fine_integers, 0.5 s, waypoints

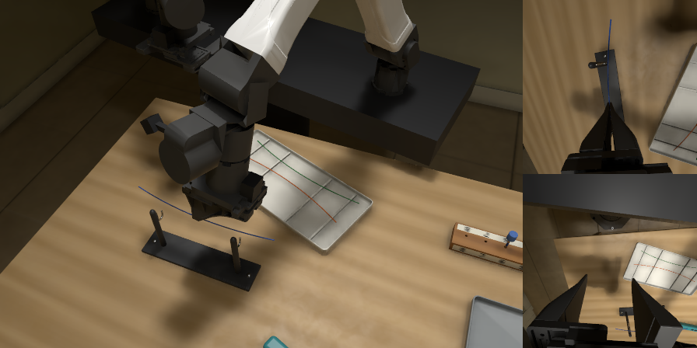R 269 14 170, 4 0 -100, -1 100 0, 75. L 509 182 103, 21 -6 -98, -97 -11 -20, 1. Camera 807 529 683, -54 -40 -74, -56 83 -4
26939,1370,16952,-175,31027,35,7500,50910,18185,10341,-22575,20258,-2951,72

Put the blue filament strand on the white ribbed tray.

26929,1375,16955,-176,31026,35,7500,41121,20867,7609,-20832,23801,-1385,0
